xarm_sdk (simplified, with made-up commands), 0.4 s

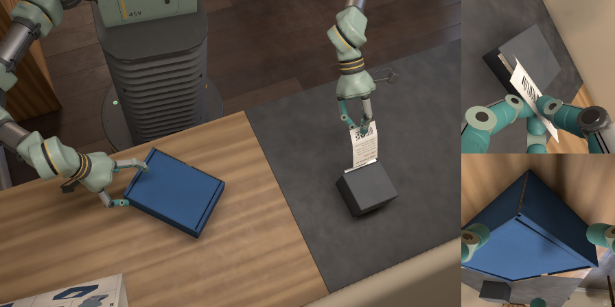R 564 -155 949, 4 55 -84, -92 35 18, 96, tips 0 -56 146, 49 28 147, -48 28 147. L 596 451 1025, 76 10 -64, 64 8 77, 0, tips 0 6 147, 6 -5 146, -6 -5 147. Base. Camera 980 -70 2024, -36 16 -92, 26 96 6
right.set_servo_cartesian([564.0, -155.1, 949.3, 167.6, 31.1, -117.1])
right.set_gripper_position(574)
right.move_thumb(0.0, -56.1, 146.4)
right.move_index(48.8, 28.0, 146.6)
right.move_middle(-48.1, 27.8, 146.7)
left.set_servo_cartesian([595.5, 451.5, 1024.6, 129.9, -0.2, 97.0])
left.set_gripper_position(0)
left.move_thumb(0.0, 5.9, 147.1)
left.move_index(5.8, -5.4, 146.2)
left.move_middle(-5.5, -5.0, 147.4)
base.move(0.0, 0.0, 0.0)

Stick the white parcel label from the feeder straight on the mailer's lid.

right.set_servo_cartesian([564.0, -155.1, 949.5, 167.6, 31.1, -117.1])
right.set_gripper_position(571)
right.move_thumb(0.0, -55.7, 146.4)
right.move_index(49.1, 28.2, 146.6)
right.move_middle(-47.3, 27.4, 146.5)
left.set_servo_cartesian([590.5, 451.1, 1032.7, 130.1, -0.2, 97.1])
left.set_gripper_position(39)
left.move_thumb(0.0, -9.1, 138.5)
left.move_index(-9.7, 5.5, 134.6)
left.move_middle(11.4, 8.0, 135.4)
base.move(0.1, 0.0, 0.0)
